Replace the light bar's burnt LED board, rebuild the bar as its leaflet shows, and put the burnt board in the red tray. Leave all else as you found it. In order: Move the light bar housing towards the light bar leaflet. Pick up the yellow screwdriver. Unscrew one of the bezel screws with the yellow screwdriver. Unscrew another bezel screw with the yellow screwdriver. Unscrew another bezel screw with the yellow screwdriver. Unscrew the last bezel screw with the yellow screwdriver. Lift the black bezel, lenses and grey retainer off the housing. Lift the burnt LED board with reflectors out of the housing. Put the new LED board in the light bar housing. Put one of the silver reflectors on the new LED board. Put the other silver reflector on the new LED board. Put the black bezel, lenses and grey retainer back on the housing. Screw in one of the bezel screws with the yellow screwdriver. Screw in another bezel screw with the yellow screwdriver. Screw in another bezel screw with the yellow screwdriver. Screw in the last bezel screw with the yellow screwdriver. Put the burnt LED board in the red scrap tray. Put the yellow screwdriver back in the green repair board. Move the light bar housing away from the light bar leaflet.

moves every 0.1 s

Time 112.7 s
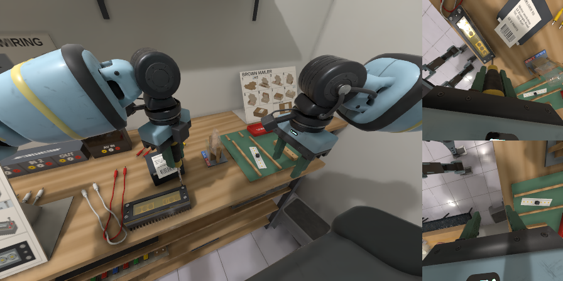C539 R552572313500600500464500593055e627535298 L481570315500600500546500589029e418528271 E479539

L501500500500559500500
L501500501500559500500e503503502
L501501500500560500500
L501500499500557500500
L501501499501544500500
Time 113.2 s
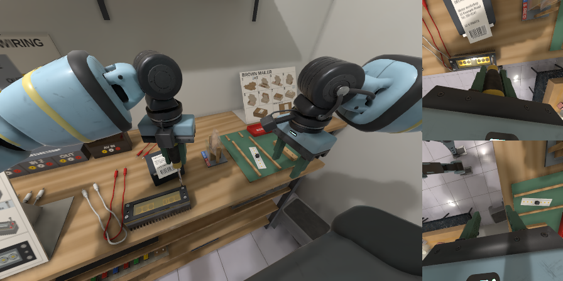C539 R552573313500600500464500593055e627535298 L482570315500600500600500491029e419531272 E479539

L501502500501529500500
L500505500500515500500e499502500
L500506500e498500499
L500504500
hold
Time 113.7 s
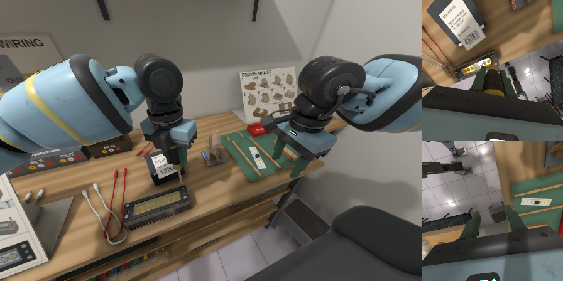C539 R552573313500600500464500593055e626535298 L482571315500600500596500471029e419532273 E479539

hold
L500499501
L500496501
L499495500
L499498498
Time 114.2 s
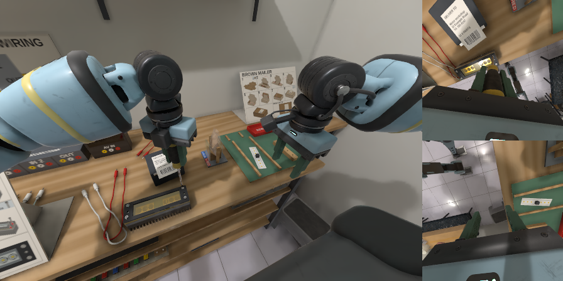C539 R552573313500600500464500593055e627535298 L482570315500600500596500472029e419531272 E479539

hold
L500501499
L500504500
L500506500
L500505500
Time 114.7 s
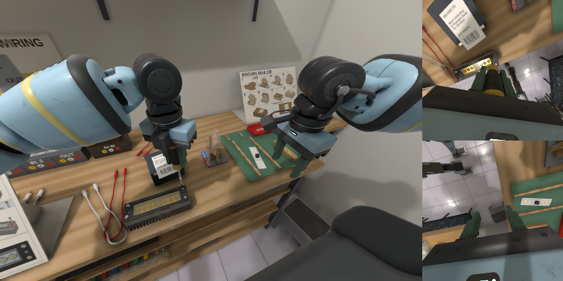C539 R552573313500600500464500593055e626535298 L482572315500600501596500472029e418532272 E479539

hold
hold
L499502500499481500500
L499502500499460500500e500493499
L499502500499448500500e498483496
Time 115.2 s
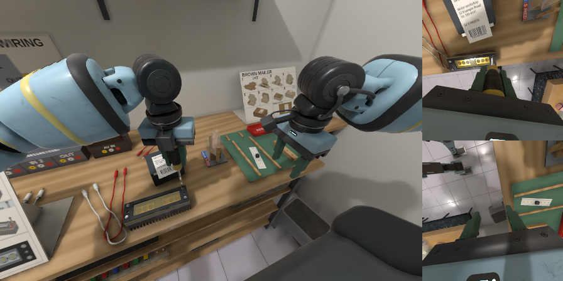C539 R552573313500600500464500593055e627535298 L481572315500600500600500509029e418531272 E479539

L499502500499443500500
L499502500499440500500e499491498
L499502500499440501500
L499502500499440500500e501490498
L499502499499440500500
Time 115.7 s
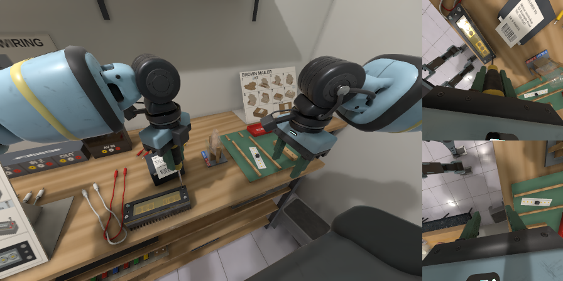C539 R552573313500600500464500593055e626535298 L481572315501600500536500593029e418525270 E479539

L499502499500440500500
L500502499500440501500e500491497
L500502499499440501500
L500502499499440501500
L500502499499443500500
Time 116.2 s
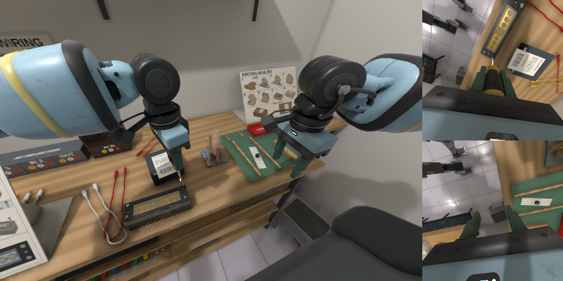C539 R552572313500600500464500593055e626535298 L481571314501600500433500574029e418521269 E479539

L500502499500446500500
L500502499500445500500
L500501500499442500500e503488497
L501501500499440500500
L501501500499440501500
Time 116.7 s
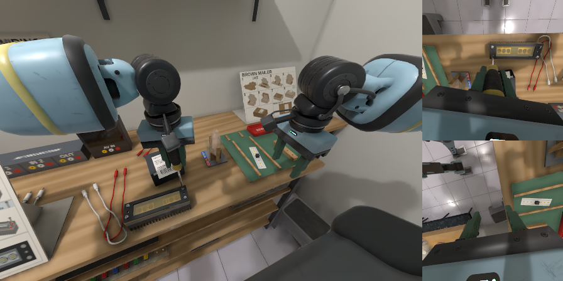C539 R552572313500600500464500593055e626535298 L481572314501600501401501488029e418516268 E479539

L501501500499441501500e507488498
L501501500499441500500
L500501500500440500500e505487496
L500501500500441500500
L500501500499455500500e506489497
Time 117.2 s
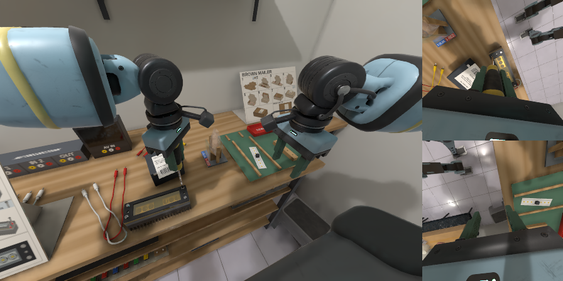C539 R552572313500600500464500593055e626535298 L482572314500600501476501403029e421510266 E479539

L500501500499475500500
L500498500500500500500
L500493499500523501500
L500492499500541501500
L499496499500553500500e495510503
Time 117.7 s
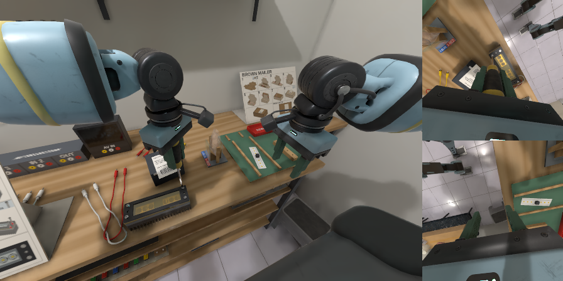C539 R552572313500600500464500593055e626535298 L482569314500600501447500415029e421510266 E479539

L499500500500558500500e495511503
L499500500500559500500
L499500500500559500500e497511504
L499500500500559500500
L499500500500556500500
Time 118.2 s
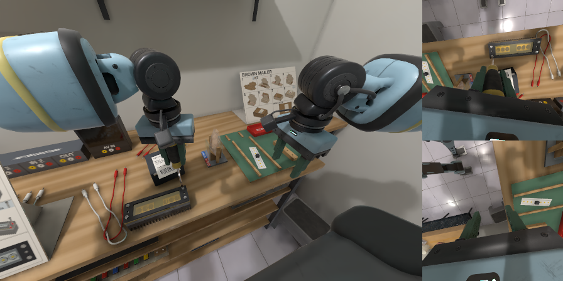C539 R552572313500600500464500593055e626535298 L481570314500600500400500509029e419516268 E479539

L499501501500554500500e498508502
L499500501501554500500e500502501
L500500501501556500500
L500500501500558500500e499508502
L499500501500559501500
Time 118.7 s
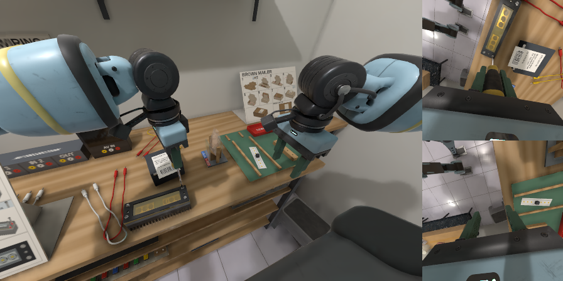C539 R552572313500600500464500593055e627535298 L481569314500600500458500591029e418520269 E479539

L500500501501560500500
L500501500500559500500e500509503
L500500501500559500500
L501499501501560500500e501506502
L501501501501559500500
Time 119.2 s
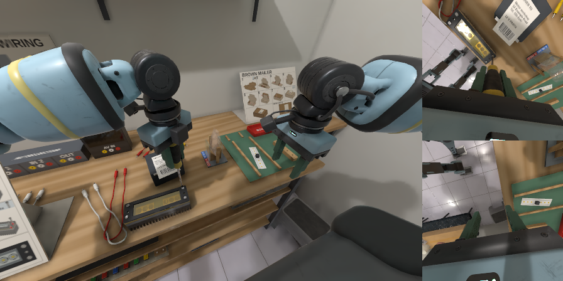C539 R552573313500600500464500593055e627535298 L481570315500600500554500584029e418525271 E479539

L501500500500559500500e501506502
L501500500500559500500
L501500500501560500500
L501500500500553500500e502505502
L501501500500538500500
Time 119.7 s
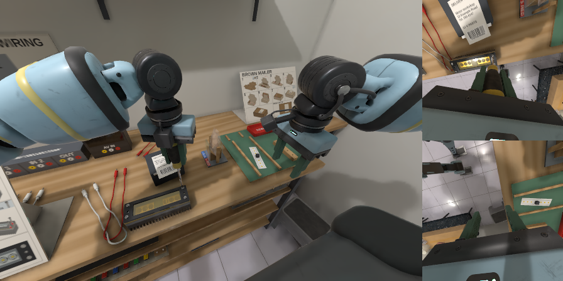C539 R552572313500600500464500593055e627535298 L482570315500600499599500486029e419529272 E479539

L500503500500523500500
L500506499500510500500
L500506500
hold
hold
hold
